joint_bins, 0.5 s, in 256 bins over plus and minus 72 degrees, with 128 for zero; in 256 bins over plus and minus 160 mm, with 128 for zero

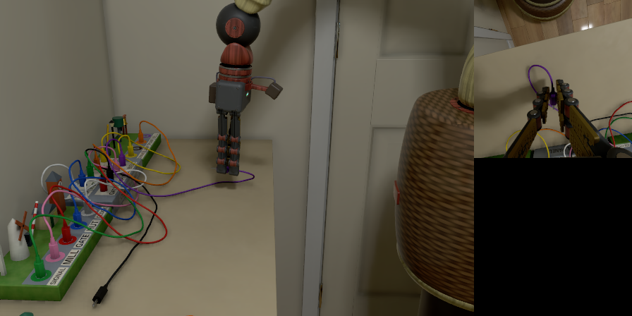R joints -2 10 50 92 0 23 5, 539 18 68, 8 0 -100, 5 100 0, 13. Torso joints 246. Base. Camera 342 902 433, 19 -91 -36, -98 -20 -1

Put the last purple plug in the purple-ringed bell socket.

139 136 122 119 134 145 166 0 128 128 128 128
